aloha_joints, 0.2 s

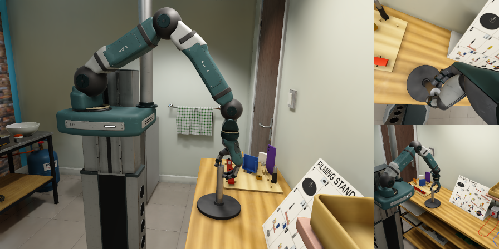R joints -87 50 97 33 30, 53 490 161, -33 -50 -80, 44 67 -60, 31, tips 16 22 124, 24 66 125, 6 70 125. Torso joints 836. Base. Camera 881 432 511, -97 -9 -21, -10 99 2
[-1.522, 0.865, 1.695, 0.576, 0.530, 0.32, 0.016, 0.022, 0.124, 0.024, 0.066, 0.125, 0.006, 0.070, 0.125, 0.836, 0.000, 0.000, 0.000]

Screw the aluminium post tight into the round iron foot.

[-1.509, 0.853, 1.723, 0.566, 0.748, 0.17, 0.015, 0.038, 0.120, 0.023, 0.060, 0.123, 0.006, 0.061, 0.122, 0.836, 0.000, 0.000, 0.000]
